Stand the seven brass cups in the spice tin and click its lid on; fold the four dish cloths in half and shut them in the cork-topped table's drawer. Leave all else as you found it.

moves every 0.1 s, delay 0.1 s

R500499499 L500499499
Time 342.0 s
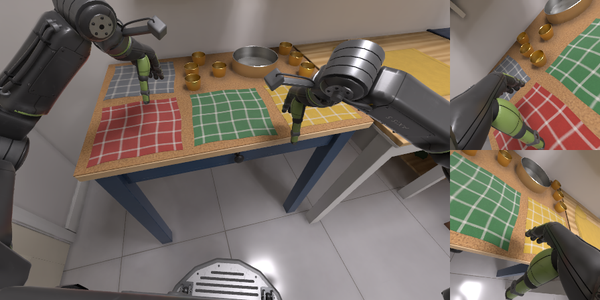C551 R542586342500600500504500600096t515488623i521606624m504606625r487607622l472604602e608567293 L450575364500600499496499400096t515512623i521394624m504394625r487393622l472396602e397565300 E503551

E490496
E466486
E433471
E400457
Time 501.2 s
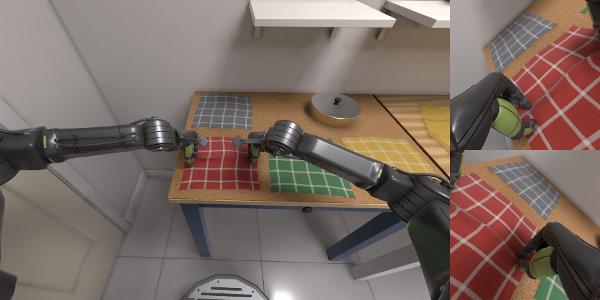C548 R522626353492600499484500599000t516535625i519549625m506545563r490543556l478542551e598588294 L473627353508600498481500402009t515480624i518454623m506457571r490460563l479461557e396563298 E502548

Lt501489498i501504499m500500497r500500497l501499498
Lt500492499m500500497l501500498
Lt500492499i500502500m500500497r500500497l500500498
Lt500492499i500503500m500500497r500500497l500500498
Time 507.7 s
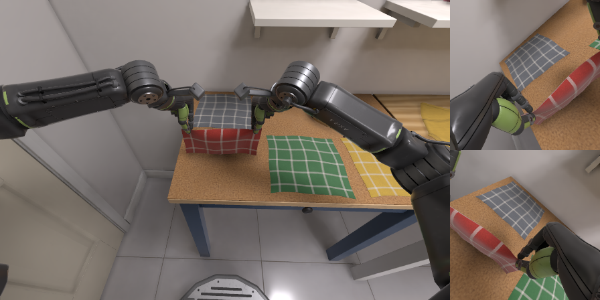C548 R522598358492600498484500599000t516535625i519549625m506545563r490543556l478542551e595574301 L472598359509600499481500402001t515472624i518457623m506455563r490457556l478458551e396549298 E502548

R500513491501500501500 L500513491501500500500
R500512490 L500513490
R500511489502500500500 L500512489501500500500
R500511488502500500500 L500511488502500500500
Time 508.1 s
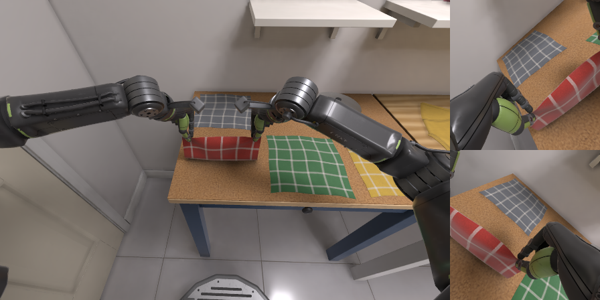C548 R523604355491600500484499599000t516535625i519549625m506545563r490543556l478542551e598578298 L472605355509600499481501402001t515472624i518457623m506455563r490457556l478458551e394553296 E502548

R500511487502500500500 L500510488e494504496
R500510487502500500500 L500510488502500499500e495504496
R500510487502500500500 L500509488503500499500e495505496
R500511487502500501500 L500511486e495506497
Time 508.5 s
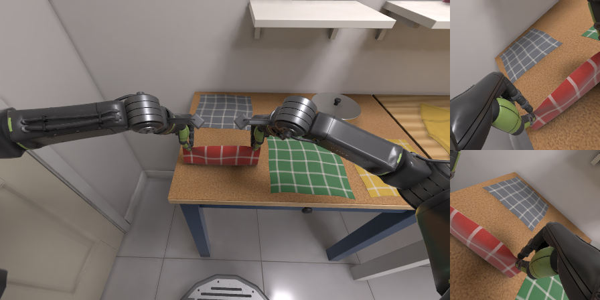C548 R523609350491600503484496599000t516535625i519549625m506545563r490543556l478542551e600581295 L472610351510599503481504402001t515472624i518457623m506455563r490457556l478458551e392555294 E502548

R500509487502500501500 L500509487502500500500
R500509487502500500500 L500509487502499500500
R500509488502500500500 L500509487502499499500
R500509487502500500500 L500509487502500499500
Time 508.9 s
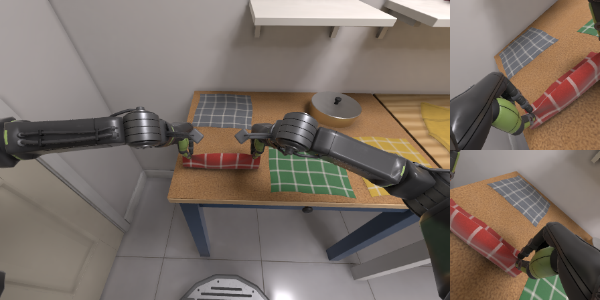C548 R522612345490599506484493598000t516535625i519549625m506545563r490543556l478542551e602583293 L472613346510599505482507402001t515472624i518457623m506455563r490457556l478458551e391557293 E502548

R500508487502500500500 L499509487502500500500
R500508488502500500500 L499508488502500500500
R500508488502500500500 L500507488502500500500
R500507488502501501500 L500507488502500500500
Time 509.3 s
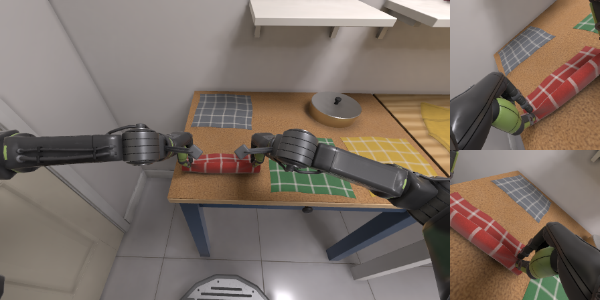C548 R522617340490599509484490598000t516535625i519549625m506545563r490543556l478542551e604587290 L472617341511599509482511402001t515472624i518457623m506455563r490457556l478458551e389561291 E502548

R500506487502501501500 L500507488502500500500
R500506487502500500500 L500507487502500499500
R500507487502500500500 L499506487502500499500
R500507488502500500500 L499506487502500500500
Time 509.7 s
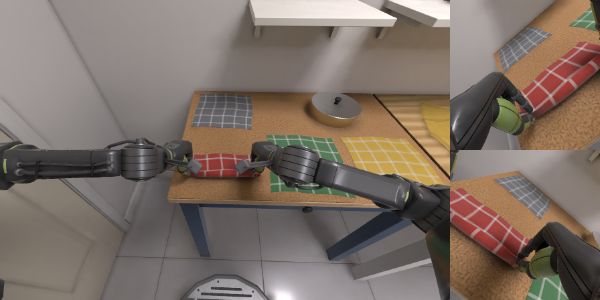C548 R522620335489599512485486598000t516535625i519549625m506545563r490543556l478542551e605589287 L472621336511599512482514402001t515472624i518457623m506455563r490457556l478458551e388564289 E502548

R500507488502500500500 L500506487502500500500
R500506488502500500500 L500506488502500500500
R500505489 L500505490502500499500
R499504491501500500500 L500504492
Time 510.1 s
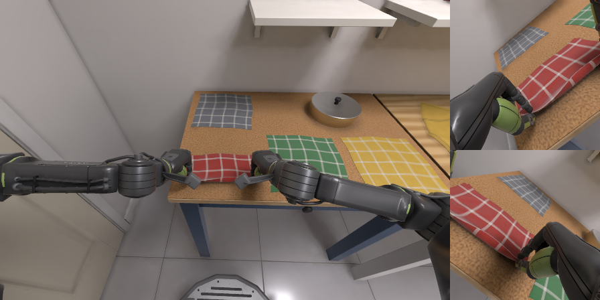C548 R522623330489598515485484598000t516535625i519549625m506545563r490543556l478542551e606592285 L472623331512598515483516403000t515472624i518457623m506455563r490457556l478458551e387567288 E502548

Le501499500
R500500498
hold
hold
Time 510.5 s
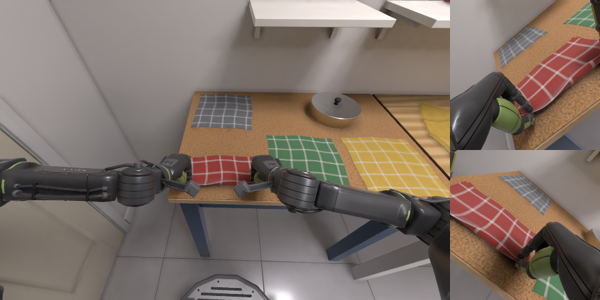C548 R522624329489598516485483597000t516535625i519549625m506545563r490543556l478542551e606592284 L472625330512598515483517403000t515472624i518457623m506455563r490457556l478458551e387567288 E502548

hold
hold
R500498499t500511496i500491496m500500501 Lt501490498i501504498m500500501l500500501
Rt500502498i498502499m500499505r500499502l500500502 L500498499t500496499i499492502m500501505r500500503l500500503
R500498499t500492499i497515500m500499509r500498505l501497505 Lt500502500i497479503m500499507r501504506l501502507
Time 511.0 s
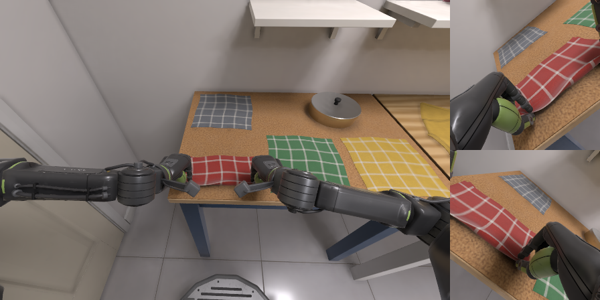C548 R522624329489598515485483597000t515536625i517550625m506544564r490542556l478542551e606592284 L472625330512598515483517403000t515470624i518455623m506455564r490457557l478458552e387567288 E502548

R500498499t500489500i497519500m500501508r500498509l501497507 L500498499t500505500i497475502m500501509r500503508l501502504
R500497499t500488500i498518500m500501504 L501498499m500501507r500502506l500501503
Rt500494500i499509500m500500502l500500504 L501497499r500500504l500500502
Rt500498500r500500502l500500502
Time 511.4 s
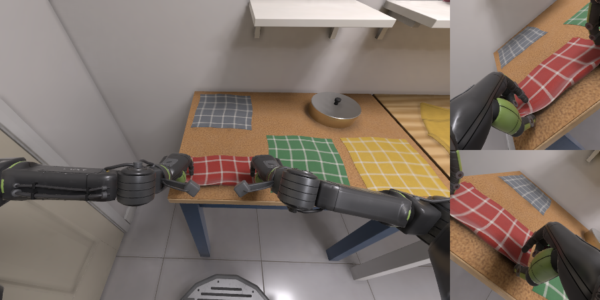C548 R522623329489598515485483597018t515524624i515569625m507545572r490540565l479539558e606592285 L472624329512598515483517403016t515475624i515431625m506456574r490460565l478460557e387567288 E502548

R500498500m500500501 L500498499m500500501
Ri500499500m500500501 L500498499l501500501
R500498499
Rm500499501 L500498499
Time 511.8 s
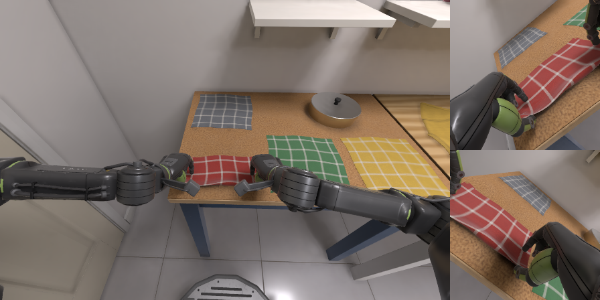C548 R522623329489598515485483597018t515524624i515569625m507544573r491540566l479539560e606592285 L472624329512598515483517403017t515476624i515430625m506456574r490460566l479460558e387567288 E502548

Ll500501501
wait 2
R501494500t500488500i500512500 L500495500t500512500i500488500
R500489500 L500490501
R500483501499500500500e498496505 L500484502499500501500
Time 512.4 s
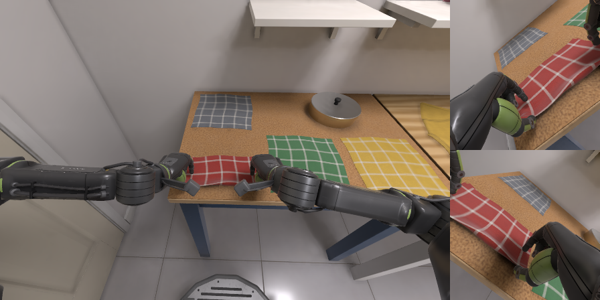C548 R522622329489598515485483597026t515519624i515575625m507543574r491540566l479539560e606591285 L472623330512598515483517403025t515481624i515424625m506456574r490460566l479461559e387566288 E502548

R500480504498500500500 L500480503498500501500t500504500
R499481509497500500500 L500480508497500501500
R499483515496500500500 L499483515496500501500
R498486523495499499500 L498487523495500501500
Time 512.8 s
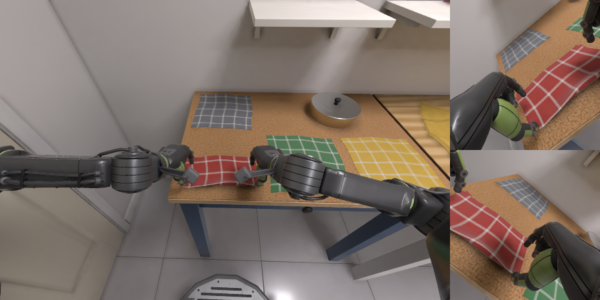C548 R522615331489599513485486598035t515512624i515581625m507543574r491540566l479539560e605589288 L472616332511599513483514403035t515488624i515419625m506456574r490460566l479461559e387562289 E502548

R496490530495499499500 L497489530495500501500
R495491536495500499500 L496491536495501501500e508487509
R495492541495500499500 L495492541495501501500
R496493544495500500500 L495493544496500501500
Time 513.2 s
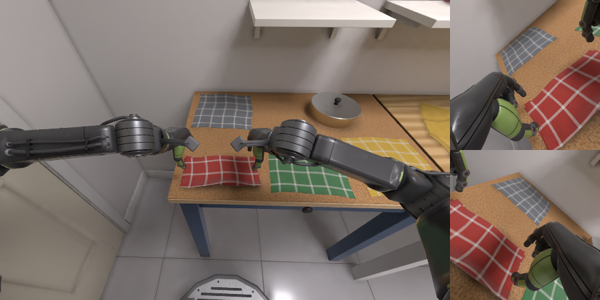C548 R520610345491600504484495599035t515512624i515581625m507543574r491540566l479539560e598583297 L470611346510599504481505402035t515488624i515419625m506456574r490460566l479461559e390555293 E502548

R496495545497500500500 L496495545496500501500
R496498544498500500500 L497498545
R497501544 L497500545e518498514
R498503544 L496502544
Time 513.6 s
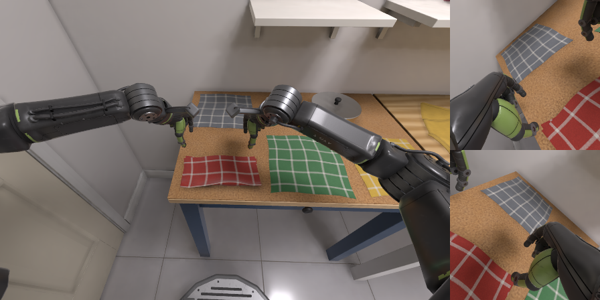C548 R518609362491600498484500599035t515512624i515581625m507543574r491540566l479539560e591579302 L468610363509600498481500402035t515488624i515419625m506456574r490460566l479461559e395555297 E502548

R498503543 L496502543
R498503540 L497503540
R498503537 L498502537
R498503531 L498502531
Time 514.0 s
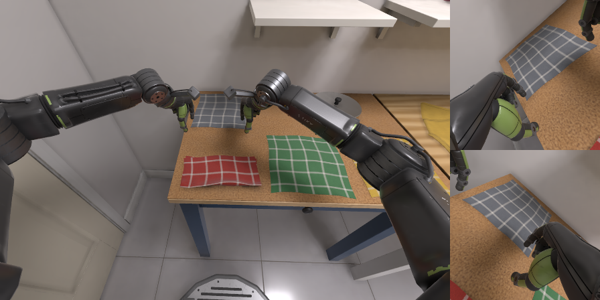C548 R516611383491600498484501599035t515512624i515581625m507543574r491540566l479539560e578575308 L466612384509600498481500402035t515488624i515419625m506456574r490460566l479461559e407556305 E502548

R499502527 L498502527
R499501522 L499501522
R499500518 L499501517
R500500512 L500500512
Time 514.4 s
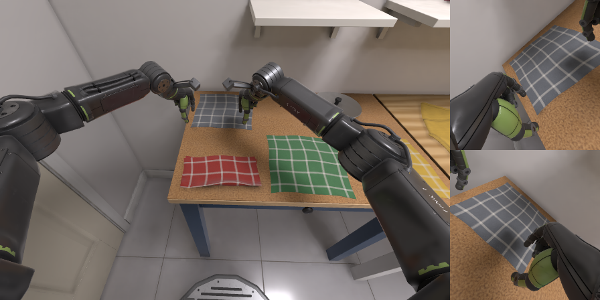C548 R515612394491600498484501599035t515512624i515581625m507543574r491540566l479539560e569572311 L465613395509600498481500402035t515488624i515419625m506456574r490460566l479461559e414558309 E502548

R500500508 L500499508500500500500
hold
L500499500
hold
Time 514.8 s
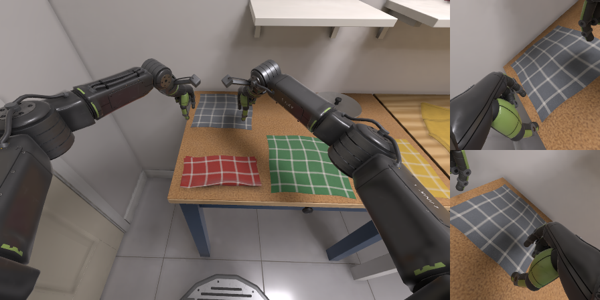C549 R515613398491600498484500599035t515512624i515581625m507543574r491540566l479539560e567571311 L465613398509600498481500402035t515488624i515419625m506456574r490460566l479461559e417559310 E502548

hold
hold
R501499499
B503499500
B513496500
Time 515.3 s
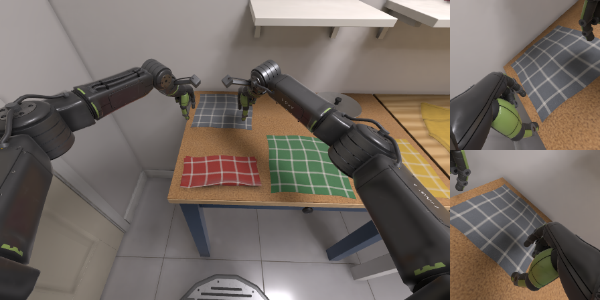C548 R515613398491600499484500599035t515512624i515581625m507543574r491540566l479539560e567572311 L465613398509600498481500402035t515488624i515419625m506456574r490460566l479461559e417559310 E502548

B525492501
L502501503 B536488501
B542486501
B541487501
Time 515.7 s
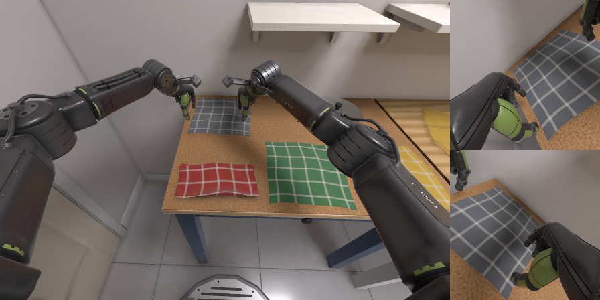C548 R515613398491600499484500599035t515512624i515581625m507543574r491540566l479539560e566572310 L465613399509600498481500402035t515488624i515419625m506456574r490460566l479461559e417559309 E502548

B535489501
B524492500
B511496500
hold
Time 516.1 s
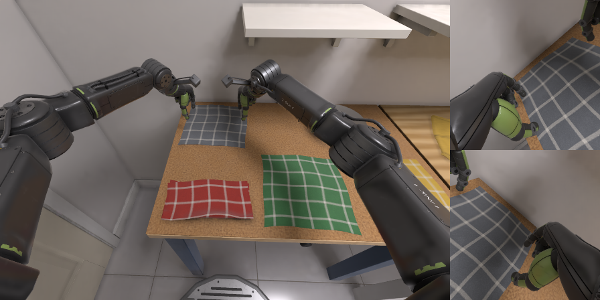C549 R515613396491600498484500599035t515512624i515581625m507543574r491540566l479539560e567571309 L465614397509600498481500402035t515488624i515419625m506456574r490460566l479461559e415558307 E502548

hold
hold
hold
hold
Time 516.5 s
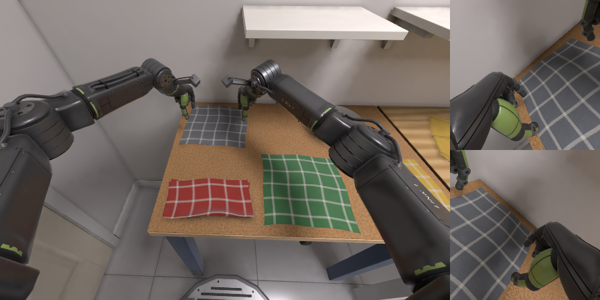C548 R515612398491600499484500599035t515512624i515581625m507543574r491540566l479539560e567572312 L465613399509600498481500402035t515488624i515419625m506456574r490460566l479461559e417559310 E502548

hold
hold
hold
hold
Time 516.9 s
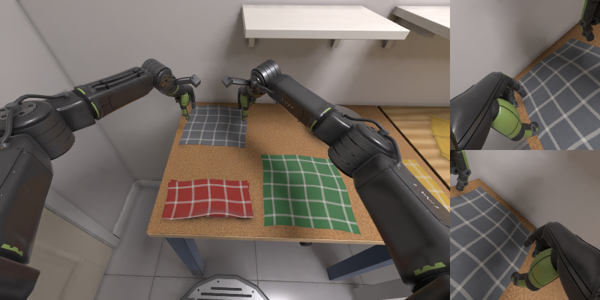C548 R515612398491600499484500599035t515512624i515581625m507543574r491540566l479539560e567572311 L465613398509600498481500402035t515488624i515419625m506456574r490460566l479461559e417559310 E502548

R501504499 L501503500
R501509500 L501509503
R501514501 L501514504
R501516501 L501516505
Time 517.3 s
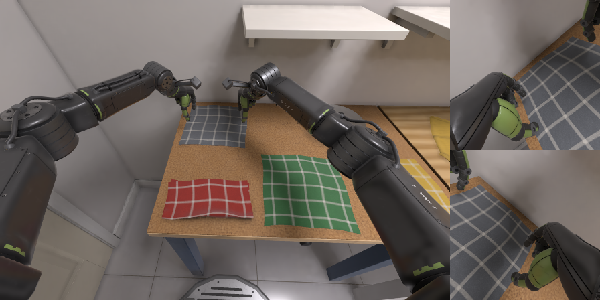C548 R515615398491600498484500599035t515512624i515581625m507543574r491540566l479539560e566572311 L465616400509600498481500402035t515488624i515419625m506456574r490460566l479461559e418560310 E502548

R500515500 L501514504
R500510500 L501511502
R501507499 L500507501
R501505499 L501505500
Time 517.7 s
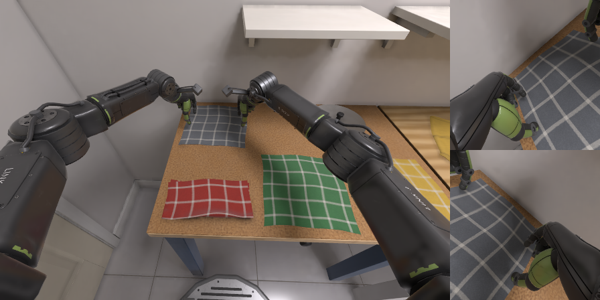C549 R515622399491600498484500599035t515512624i515581625m507543574r491540566l479539560e565575311 L465623401509600498481500402035t515488624i515419625m506456574r490460566l479461559e421564311 E502548

R501505499 L501505499
R500505499 L501505499
R501505498 L500505499
R501504498 L500504499
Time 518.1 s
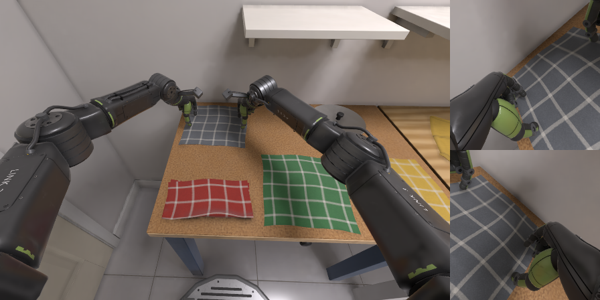C548 R515624399491600498484500599035t515512624i515581625m507543574r491540566l479539560e564576310 L465625402509600498481500402035t515488624i515419625m506456574r490460566l479461559e422565311 E502548

R501505499 L500504499
R500504499 L501504498
R500502499
L500500499
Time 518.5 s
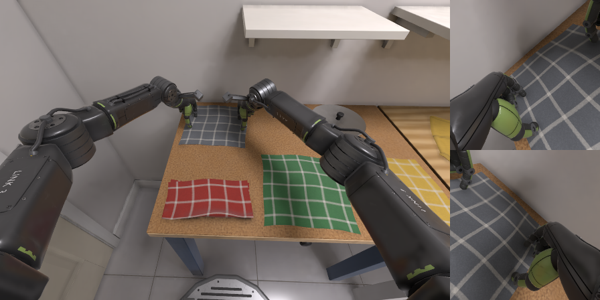C548 R515626399491600498484500599035t515512624i515581625m507543574r491540566l479539560e564577310 L465627402509600498481500402035t515488624i515419625m506456574r490460566l479461559e422567311 E502548

hold
hold
R501500498 L500500498
L500501498
hold
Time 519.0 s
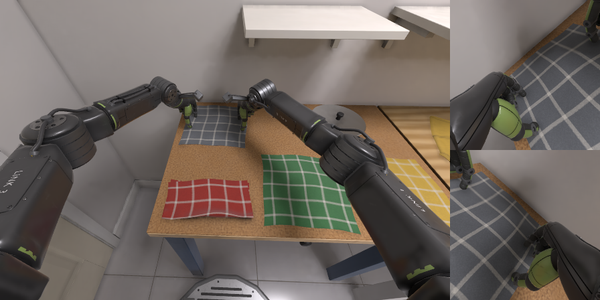C548 R515627399491600499484500599035t515512624i515581625m507543574r491540566l479539560e564577310 L465627402509600498481500402035t515488624i515419625m506456574r490460566l479461559e423567311 E502548

hold
R500500499
hold
Rt500506500i500495500 Lt500494500i500505500
hold
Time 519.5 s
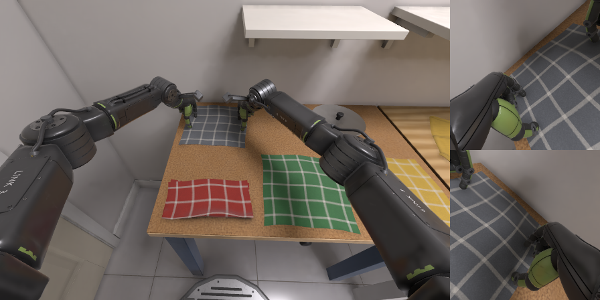C548 R515627399491600498484500599035t515513624i515581625m507543574r491540566l479539560e564577310 L465627402509600498481500402035t515488624i515419625m506456574r490460566l479461559e423567311 E502548

R500501499i500495500 Li500505500
Rt500505500i500495500 Li500505500
hold
Rt499500500i500496500 Lt499500500i500504500
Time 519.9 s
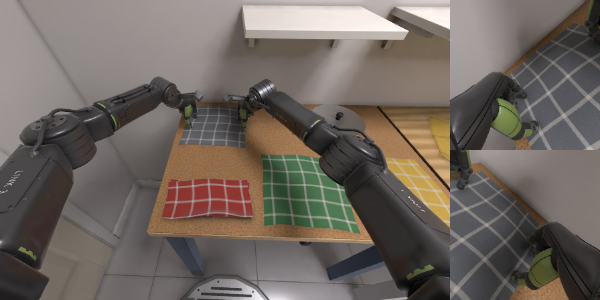C548 R515627399491600498484500599030t515514624i515576625m507543574r491540566l479539560e563577311 L465627402509600498481500402031t515486624i515424625m506456574r490460566l479461559e423567312 E502548

Ri500496500 Li500504500
Ri500496500 Li500504500
Rt500501500i500496500 Lt500499500i500504500
Ri500495500 Li500505500
R501501498i500495500 Li500505500
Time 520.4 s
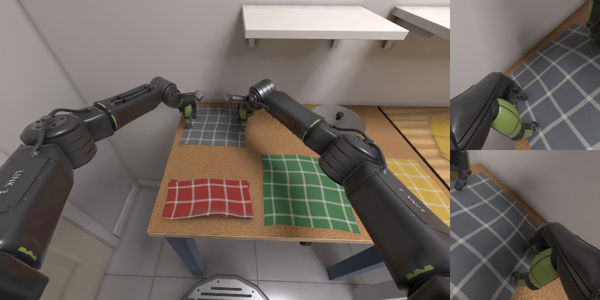C548 R515627399491600498484500599030t515513624i515572625m507543574r491540566l479539560e563577311 L465627402509600498481500402030t515487624i515429626m506456574r490460566l479461559e423567311 E502548

Ri500494500 Li500506500
Ri500493500 Li500506500
Ri500493500 L500502498i500507499
Rt500503500i500495499 Li501509499
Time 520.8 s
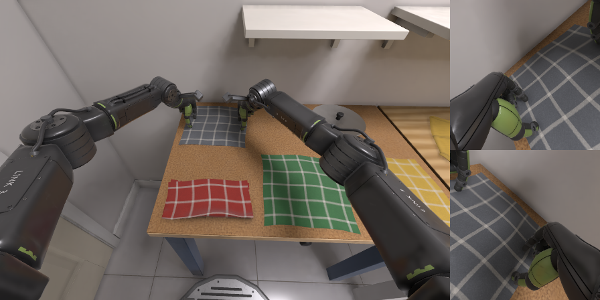C548 R515626399491600499484499599028t515514624i514570627m507543574r491540566l479539560e564577310 L465627402509600499481501402028t515487624i515431626m506456574r490460566l479461559e423567311 E502548

Rt500509499i501490497m500500499r500500499l500500499 Lt500497500i501506499
Rt501513498i502485496m500500497r500500497l500500497 Lt500492500i501508498m500500499r500500499l500500499
Rt501514498i502487496l501500497 Lt500487499i501511497m500500497r500500497l501500497
Ri501493498m500500497r500500497 Lt500486498i501511497
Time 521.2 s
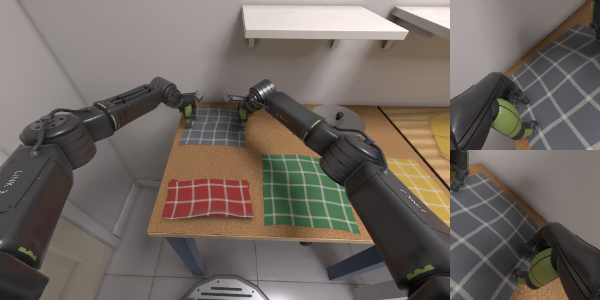C548 R515627399491600498484500599013t516522623i516557623m507543571r491540564l479539557e564577311 L465627402509600498481500402020t515484624i516441624m506456573r490460565l479461558e423567312 E502548

Rt500508499i500496499m500500497r500500497l501501498 Lm500500497r500500497l501499497
Ri500497500m500500497l500500498 Lt501489498i501505499m500500497r500500497l501499497
Rt500507499i500497500m500500497r499500497l500500498 Lt499503501i499496503m500500503r500500503l500500503
Rt500507499i500497500m500500497r499500497l500500498
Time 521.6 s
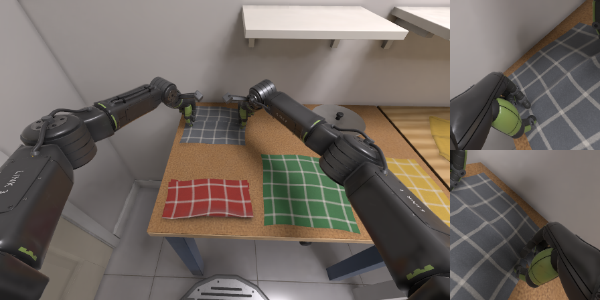C548 R515627399491600498484500599007t516526623i517553622m507543568r490540561l479539555e564577311 L465628402509600498481500402009t516476623i517448623m507456570r490460562l479460556e423567312 E502548

Rt500507499i500496500m500500497l500501498 Li499498502
Rt500507499m500500497r500501497l500501498 Li500503501
Rt500508499i501496499m500501498l500501498
Rt500508499i501495499m500501498 Li501504499
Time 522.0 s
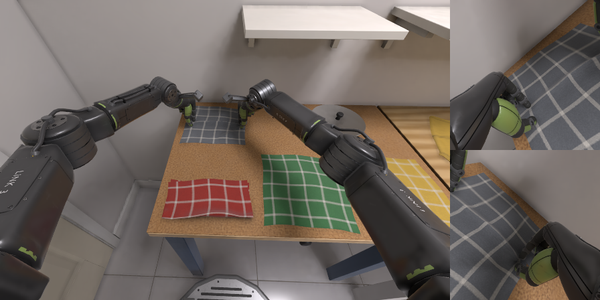C548 R515627399491600498484500599003t516529623i517551623m507544564r490541557l478541552e564577311 L465627402509600498481500402011t515478624i516447626m506456574r490460566l479461559e423567311 E502548

Rt500508499r500501499l500501499 Lt500498500i501504499
Ri500495499m500501499 Lt500493499i501505498m500500499
Rt501508498i501494498r500502499 Lt501489498i501508497m500500497r500500497l500500498
Ri501493498 Lt501487498i502510496
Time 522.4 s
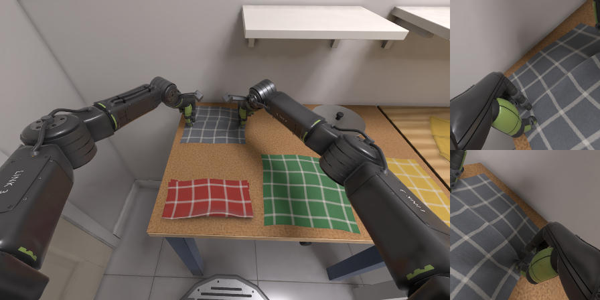C548 R515627399491600499484500599000t515532623i517549623m507545563r490542556l478541551e564577311 L465627402509600498481500402007t515477624i517452624m506456574r490460566l479461559e423567312 E502548

Lm500500497r500500497l501500497
Rt501507498 Lt500490498m500500497r500500497
Rt501508498i501493498 Lt500491498i500503499m500500497r500500497l501499498
Lm500500497r500500497l500500498
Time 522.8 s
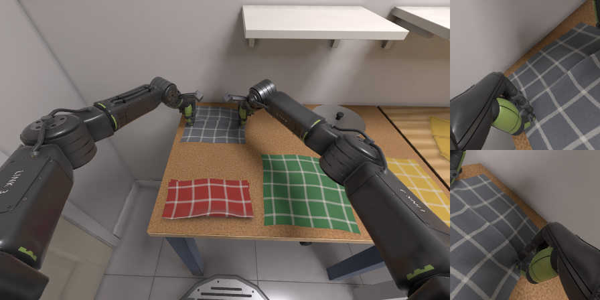C548 R515627399491600499484500599000t515533623i517548624m507545563r490543556l478542551e564577311 L465628402509600498481500402000t516470623i519459622m507456569r490460561l479461556e423567311 E502548

Rt501509498 Lt500489498i500505498m500500497r500500497l500500498
Rt501510498i502492497 Lm500500497l500500498
Lm500500497r500499497l500499498
Lt501489498m500500497l500499498
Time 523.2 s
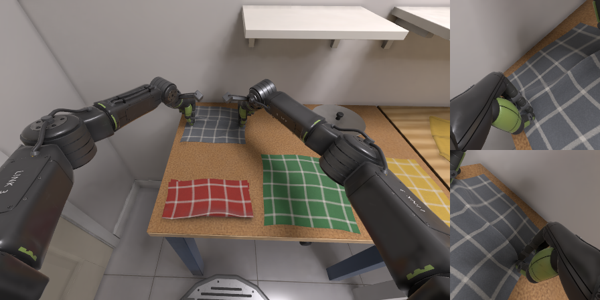C548 R515626399491600499484500599000t516533624i518548624m507545563r490543556l478542551e564577311 L465627402509600498481500402000t515470624i518459622m507456566r491460559l479460553e423567312 E502548

Rt500510497i500491496 Lm500499498
Lt501488497m500499498r499499499l500499499
Ll500499499
Lr499498499
hold
